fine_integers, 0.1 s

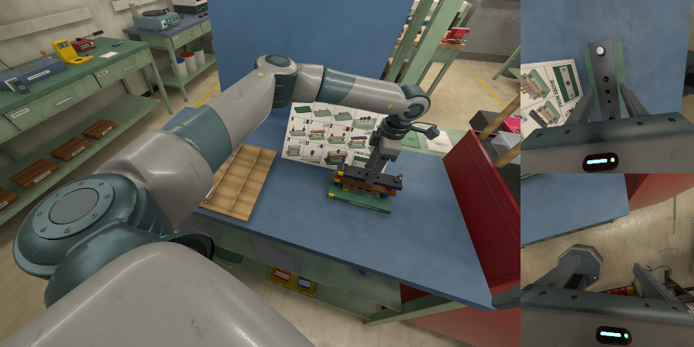R 439 -284 232, 0 0 -100, 0 -100 0, 128. L 705 79 123, 1 -3 -100, -93 -38 0, 61. Base. Head 42 48. Camera 115 51 637, 49 45 -75, 67 -74 0
43925,-28375,23227,-31404,0,35,12800,70460,7879,12262,25944,-17396,413,6094,0,0,0,7344,8444

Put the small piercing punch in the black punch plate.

43908,-28366,23255,-31415,1,35,12800,69560,9948,16365,25939,-17397,403,6094,-1,3,0,7339,8444
